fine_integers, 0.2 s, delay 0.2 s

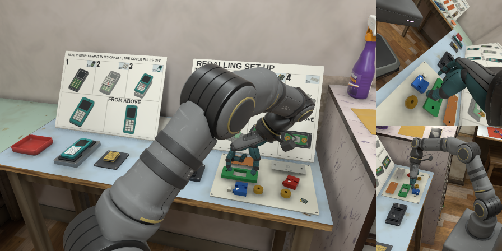R 478 -39 62, 0 0 -100, -29 96 0, 31, tips 13 9 105, 13 70 106, 5 36 63. Base. Camera -111 -244 504, 75 47 -46, 53 -85 -1
47775,-3897,6174,-4567,31068,3,3096,1287,942,10478,1296,6975,10559,526,3622,6254,0,0,0

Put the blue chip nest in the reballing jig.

47728,-3938,4107,-4553,31044,-37,1613,1386,2210,10384,1399,5311,10365,526,3640,6103,3,7,0
